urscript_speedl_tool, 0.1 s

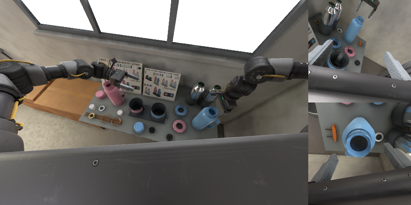R 382 562 285, 0 100 0, -3 0 100, 100. L -117 468 395, 93 29 -21, -11 -32 -94, 110. Base. Camera 874, 0 87 49, 100 0 0

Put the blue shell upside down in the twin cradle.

speedl(in_tool([0.000, 0.000, 0.000, 0.00, 0.00, 0.00]), a=5) # right
rq_move(23) # right
speedl(in_tool([-0.027, -0.019, 0.121, -0.16, 0.67, 0.84]), a=5) # left
rq_move(0) # left
set_base([0.000, 0.000, 0.00])
